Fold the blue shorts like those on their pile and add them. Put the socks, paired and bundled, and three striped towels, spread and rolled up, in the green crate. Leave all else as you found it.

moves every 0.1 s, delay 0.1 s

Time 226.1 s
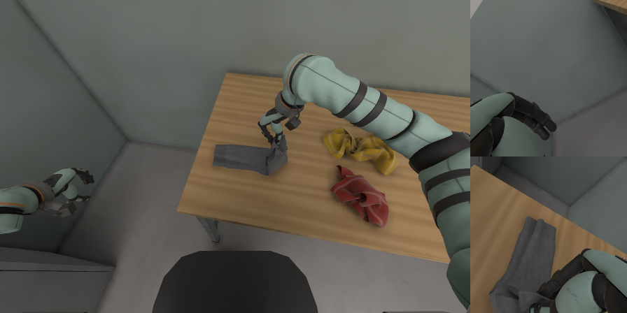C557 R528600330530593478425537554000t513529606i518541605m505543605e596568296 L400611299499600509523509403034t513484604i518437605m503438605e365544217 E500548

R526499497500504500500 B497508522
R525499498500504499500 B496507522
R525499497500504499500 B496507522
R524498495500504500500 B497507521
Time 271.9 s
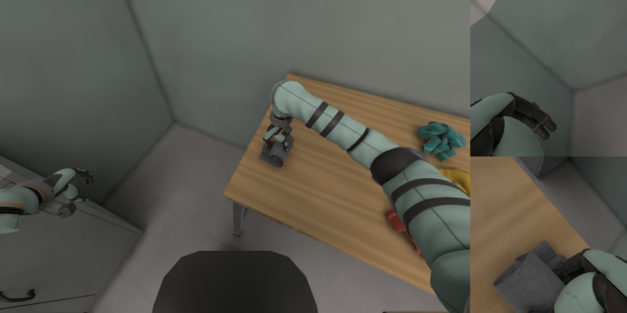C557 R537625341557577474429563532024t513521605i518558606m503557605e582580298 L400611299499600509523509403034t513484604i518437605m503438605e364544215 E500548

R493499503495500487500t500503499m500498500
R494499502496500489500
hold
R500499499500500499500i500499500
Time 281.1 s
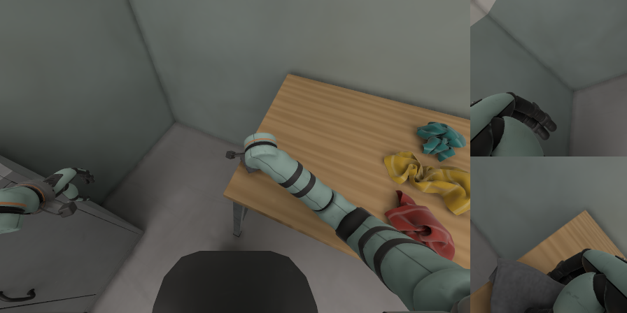C556 R519629335499600500531500595025t517521604i518557605m504559605e571611275 L400612299499600509523509403034t513484604i518437605m503438605e365544216 E500548

R514504492499496499500
R513504493499496499500
R513504493500496499500t496498500
R514503493500496500500
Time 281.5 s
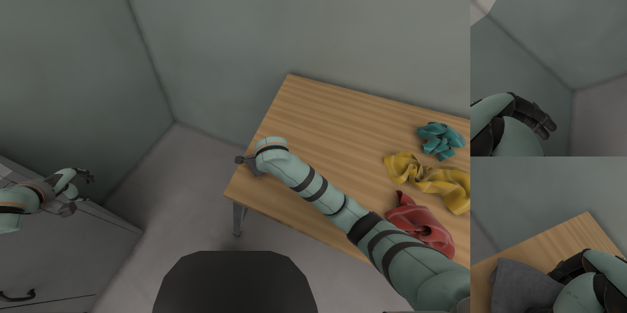C556 R524629332500600500526500597024t517521604i518557605m504559605e577611273 L400612299499600509523509403034t513484604i518437605m503438605e365544216 E500548

R515503493500496499500e521495496
R514504494500496499500e521494496
R513503494500496500500e518496495
R511503495500496500500
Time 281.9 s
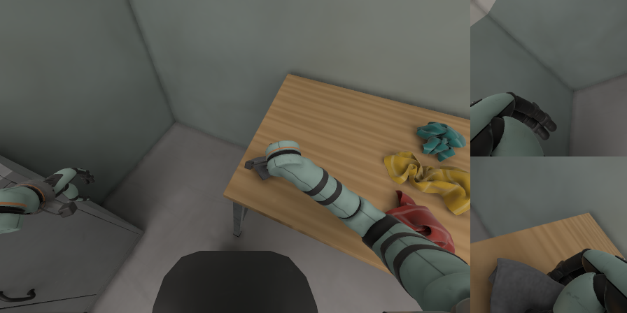C556 R529629330500600500520500598025t516520604i518557605m504559605e584610271 L400612299499600509523509403034t513484604i518437605m503438605e365544216 E500548

R509503496
hold
hold
hold
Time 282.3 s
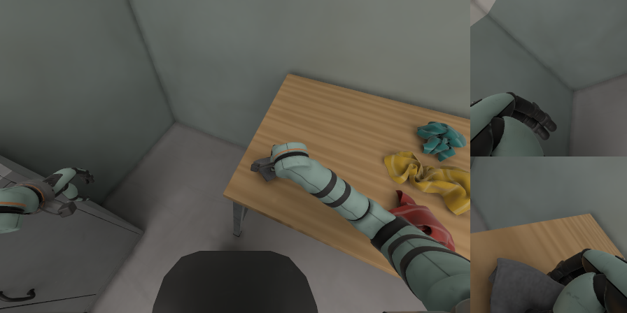C557 R531629328500600500518500598025t516520604i518557605m504559605e588609269 L400611299499600509523509403034t513484604i518437605m503438605e365544216 E500548

R503501500500499499500t496497501i500502501m500502500
R503499501t496486502i500514502m500513501
R503496501501499499500t496474500i500525500m500524501
R502493500501498499500t497472498i500527498m500525500
R501491499501497500500t498475496i500519497m500520499
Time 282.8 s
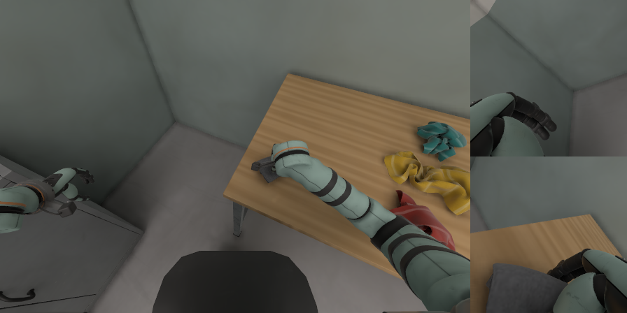C557 R531628329500600499517501599038t515514605i518565607m504565606e588608270 L400611299499600509523509403034t513484604i518437605m503438605e365544216 E500548

R500489499500496500500t500483495i500510498
R500489499500496500500t500495499
R501489499500496500500t500501501
R501490499500495500500t500504502
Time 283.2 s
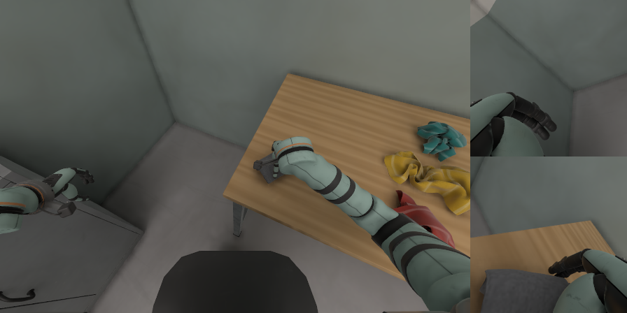C557 R531624329501600500511500599081t513485601i518589604m503589606e589607271 L400611299499600509523509403034t513484604i518437605m503438605e364544215 E500548

R501490500500493500500
R501490499500489500500
R501490498500486500500
R502491497500485500500
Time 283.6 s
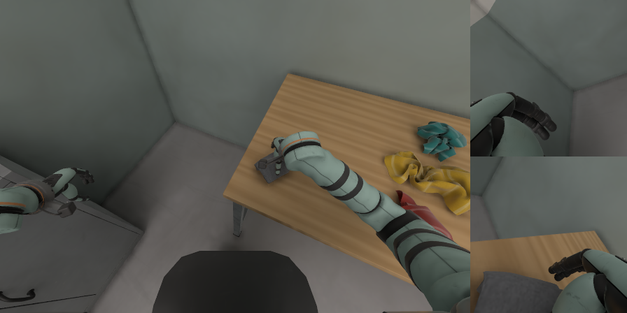C557 R531620329501600500500500600081t512489603i518589604m503590606e592605272 L400611299499600509523509403034t513484604i518437605m503438605e364544215 E500548

R503492496500484501500
R503492496500484501500
R502492496500485500500
R502493497500488500500
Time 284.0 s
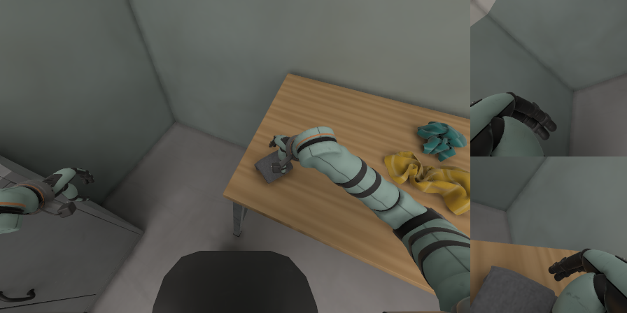C557 R532617327501600500476500597081t513489603i518589604m503590606e599600272 L400611299499600509523509403034t513484604i518437605m503438605e364544215 E500548

R502495497500492500500
hold
hold
hold
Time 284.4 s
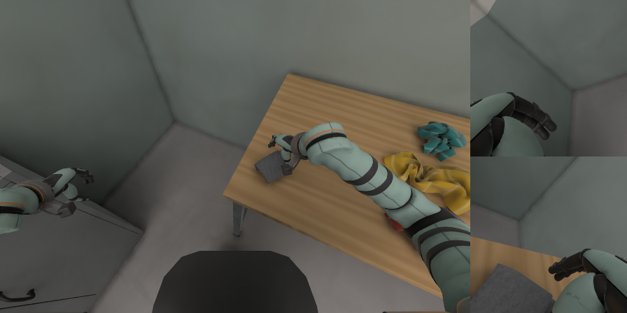C557 R532615327501600501463500593081t513489603i518589604m503590606e601598271 L400611299499600509523509403034t513484604i518437605m503438605e364544215 E500548

R500502499500497501500
R499505499500495501500
R498507500499493500500
R498509500499491500500
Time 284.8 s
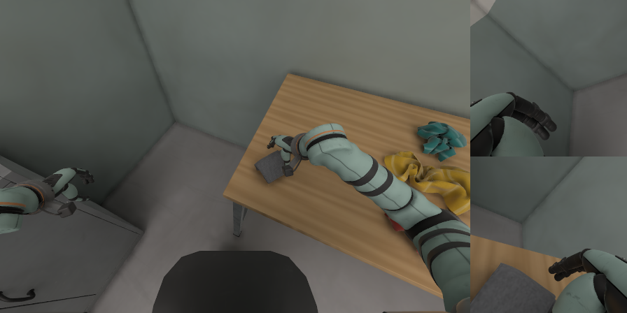C557 R532616327500600500461500592081t513489603i518589604m503590606e602598270 L400611299499600509523509403034t513484604i518437605m503438605e364544215 E500548

R498510499500490501500
R499511499500491501500
R500511499
R500510499
